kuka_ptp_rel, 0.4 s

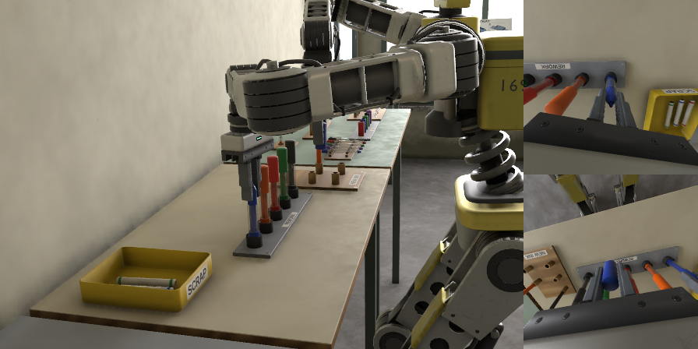R joints 111 19 -101 122 -75 77 -79, 294 -21 182, 0 -1 -100, 3 100 -1, 23. L joints 85 46 -90 114 -95 89 -128, 395 163 117, 0 0 -100, 27 96 0, 18. Torso joints 381. Base. Camera 73 1201 464, 27 -92 -28, -96 -26 -5

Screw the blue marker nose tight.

R: GRIP(0.0)
L: PTP_REL {A1 0.78, A2 0.10, A3 -0.98, A4 0.00, A5 0.32, A6 -0.64, A7 -4.09}
L: GRIP(0.0)
